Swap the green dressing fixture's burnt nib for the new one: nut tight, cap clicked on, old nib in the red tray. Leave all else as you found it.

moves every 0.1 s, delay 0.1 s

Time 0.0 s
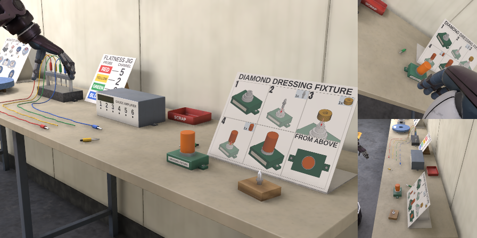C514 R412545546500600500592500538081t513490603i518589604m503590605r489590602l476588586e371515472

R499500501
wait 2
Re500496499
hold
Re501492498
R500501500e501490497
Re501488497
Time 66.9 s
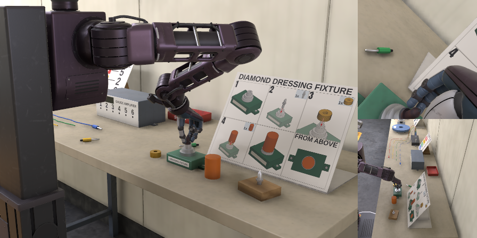C514 R507597567500600500570500571013t513526605i520552606m506551606r492534556l482533550e537520514

Rt500505500i500493500
Rt500501500i500493500m500499499
Rt501505498i499497498m499495497
Rt501510496i498495497m499493496r500500498l501500498
Rt501510497i498497497
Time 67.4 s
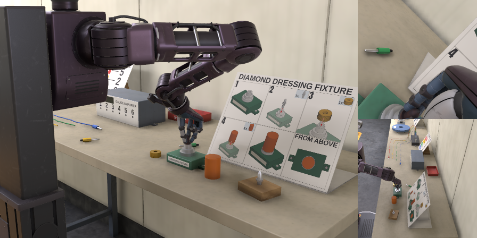C514 R507597567500600500570500571007t512528605i520546606m505549606r492534555l482533550e537520514

Rt501509497i499496498r500500497
Rl500500498
Rr500500498
Rr500500498l500500498
hold
R498496500t500508498r500500498l501501498
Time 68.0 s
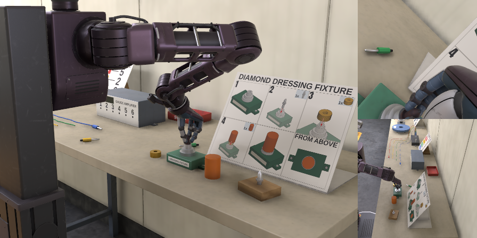C514 R507597567500600500570500571006t513529604i520547605m505549606r492534551l482533546e537520514

R498488500
R499480500
R499475500r500501498l500500498
R500469503499500501500
R502459509498500502500e496465496
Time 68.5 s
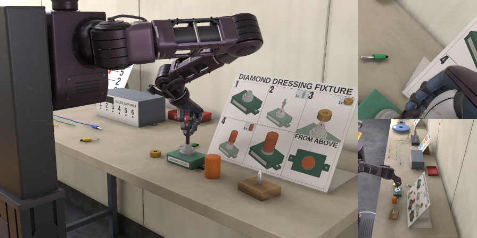C514 R507587567499600500570500571005t512529604i520546605m505547605r492534548l482534544e537512512

R507456519496500503500t501510497i499495498r499501499l500501499
R513460532493500506500t501511496i499494498m500495498
R517470541491500508500t501510497i499495498
R519478546491500510500t501508497m500496498r500501499
R517484542492500509500m500495498
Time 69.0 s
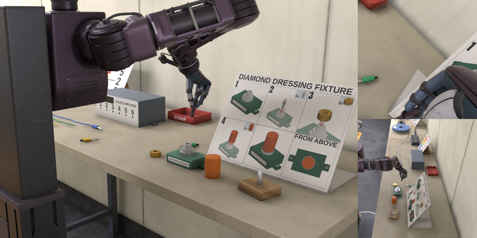C514 R514570583488599488569517570004t512530604i520546605m505547605r491535547l482535543e533498515

R512490531494500506500t501509497
R506494518496500503500t502511496
R502497507t501510497
Rt501508498i499497499m500496498
Rt501507498i499496499
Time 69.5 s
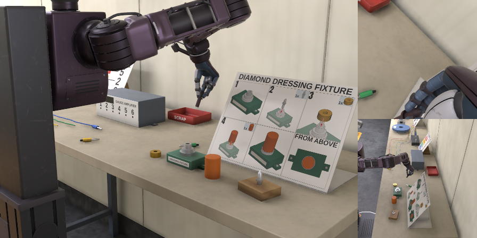C514 R518567592482597481568526569004t512530604i520546605m505547605r491536547l482535543e531499521

hold
hold
B503504500
B508511500
R498500502500500500500 B514519500
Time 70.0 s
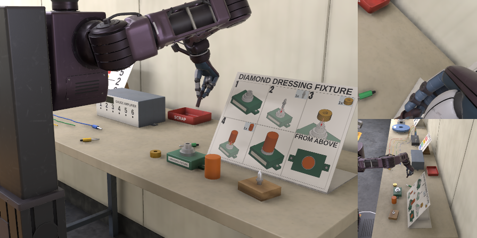C514 R518567593482597482568526569005t512529604i520546605m505547605r491536547l482535543e530499524

B520527500
B526534500
B530540500
B534546500
B536550500
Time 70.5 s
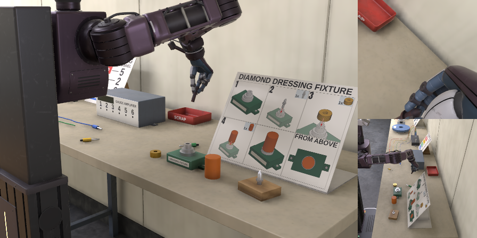C514 R514567618482597482568526569005t512529604i520546605m505547605r491536547l482535543e527499548

B539553500
B541554500
B540553500
B539553500
B537550500
